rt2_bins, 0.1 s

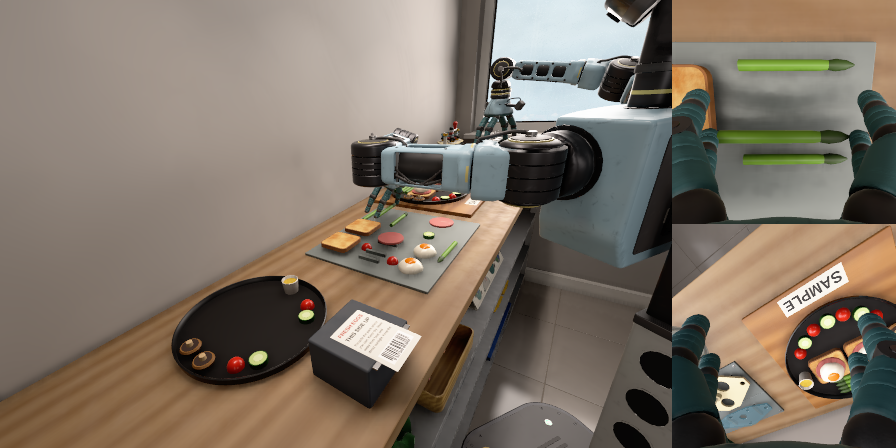R 564 -217 218, 0 0 -100, 0 100 0, 112, tips 19 -66 131, 19 66 131, -19 66 131, -19 -66 131. L 593 209 59, 30 17 -94, 51 -86 1, 112, tips 19 65 131, 19 -66 131, -19 -66 131, -19 67 130. Base. Camera -271 673 418, 87 -30 -39, -35 -93 -8

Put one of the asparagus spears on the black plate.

0 128 128 128 128 128 128 0 128 128 128 128 128 128 128 128 128 128 128 128 121 145 129 128 128 128 0 128 128 128 128 128 128 128 129 128 128 128 128 128 128 128
